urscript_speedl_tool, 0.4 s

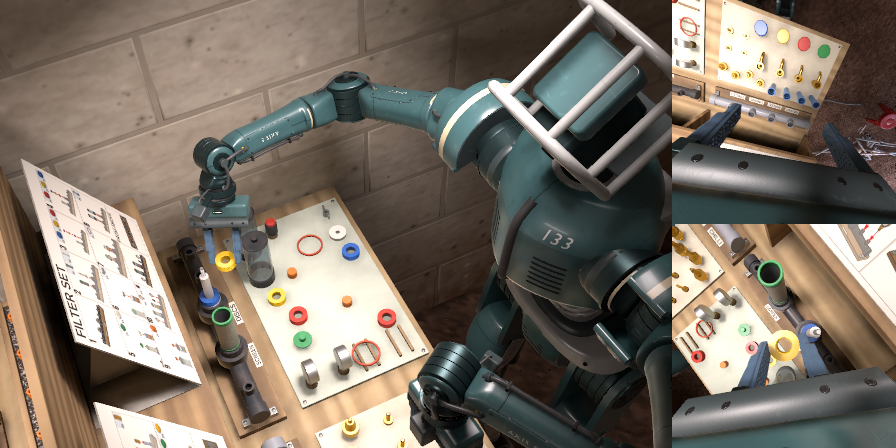R -283 1309 975, -1 91 -42, -100 0 2, 39. L 90 1117 491, 0 100 0, 48 0 -88, 110. Base. Camera 1530, -4 78 62, 100 5 0

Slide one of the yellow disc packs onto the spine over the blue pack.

speedl(in_tool([0.023, 0.102, -0.006, -0.14, -0.02, 0.29]), a=5) # right
rq_move(172) # right
speedl(in_tool([0.000, 0.000, 0.000, 0.00, 0.00, 0.00]), a=5) # left
rq_move(0) # left
set_base([0.000, 0.000, 0.000])
